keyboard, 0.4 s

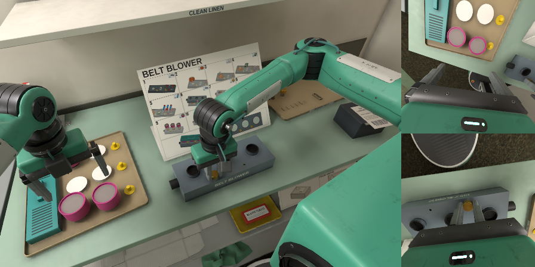R 17 547 391, 0 100 -1, -92 0 -40, 23. L -288 423 288, 0 100 0, 85 0 52, 110. Base. Camera 610, -3 70 71, 100 4 0

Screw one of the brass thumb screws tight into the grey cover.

R> d1 s1 i1 e48 x23
